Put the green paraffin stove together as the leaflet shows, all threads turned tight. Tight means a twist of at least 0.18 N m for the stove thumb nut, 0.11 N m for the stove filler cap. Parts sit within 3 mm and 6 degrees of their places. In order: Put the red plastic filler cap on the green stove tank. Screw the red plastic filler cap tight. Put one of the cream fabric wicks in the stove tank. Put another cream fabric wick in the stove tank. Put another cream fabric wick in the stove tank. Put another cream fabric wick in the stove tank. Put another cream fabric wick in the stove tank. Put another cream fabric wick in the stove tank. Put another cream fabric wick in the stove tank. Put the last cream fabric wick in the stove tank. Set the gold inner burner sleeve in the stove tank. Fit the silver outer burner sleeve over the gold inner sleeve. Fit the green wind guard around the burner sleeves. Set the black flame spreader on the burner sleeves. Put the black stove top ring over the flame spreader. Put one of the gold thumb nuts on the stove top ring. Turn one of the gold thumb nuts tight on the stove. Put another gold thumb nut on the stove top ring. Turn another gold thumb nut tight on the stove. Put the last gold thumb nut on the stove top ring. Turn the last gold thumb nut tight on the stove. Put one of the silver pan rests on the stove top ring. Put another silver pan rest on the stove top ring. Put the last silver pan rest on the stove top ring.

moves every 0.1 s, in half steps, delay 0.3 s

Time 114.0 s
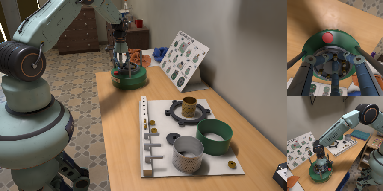C532 R465630548498600499497501600018t500484646i515508646m485509646e435518482

R511406463500508500500m499500501
R518414442499512501500
R526436419499518501500t500499500i501501500
R532462405499522499500
R533488398499524499500
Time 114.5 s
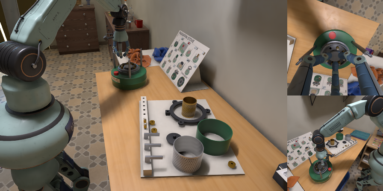C532 R467608542498600500502500600021t500481647i516509646m484510646e433504471

R535504396497524500500
R536512395497524500500
R535516396499524499500
R533518395499524499500
R533518395499524499500
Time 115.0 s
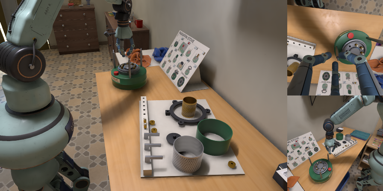C532 R475602516498600500522500597023t500481646i517510646m483510647e434492454

R535516396500524500500
R535516394500524500500
R535518396497524500500
R535518396497524500500
R533516398499522499500
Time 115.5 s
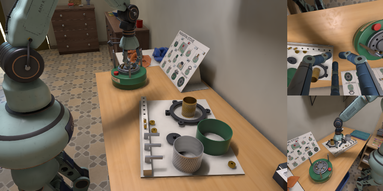C532 R484607487499600501544500590023t500481646i517510646m483510647e436487441

R533516395499522499500
R535518394499524499500
R535518396499524499500
R535526399499524499500
R530538406497522497500
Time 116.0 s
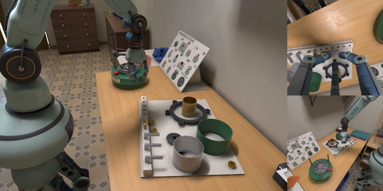C532 R492611460499600501561500579023t500481646i517510646m483510647e439485432

R522560429497516500500
R515574453497510500500
R510568476
R504550493499502499500
R500526500
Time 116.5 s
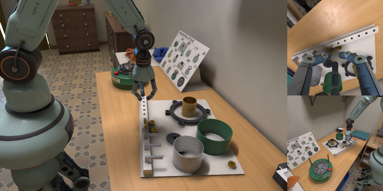C532 R500623433499600501577500564023t500481646i517510646m483510647e451491423

hold
R499500501
hold
R500504500
R497516500
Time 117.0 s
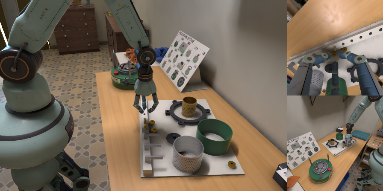C532 R500632431500600500578500563023t500481646i517510646m483510647e455495424

R494532500
R494546500
R497552500
R500546500
R500534500
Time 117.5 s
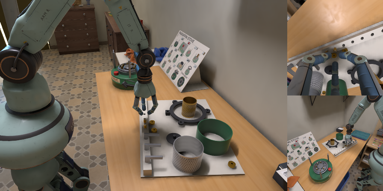C532 R500637431500600500578500563023t500481646i517510646m483510647e459499425

R500518500
hold
hold
hold
Rt500505500i496498500m505497500
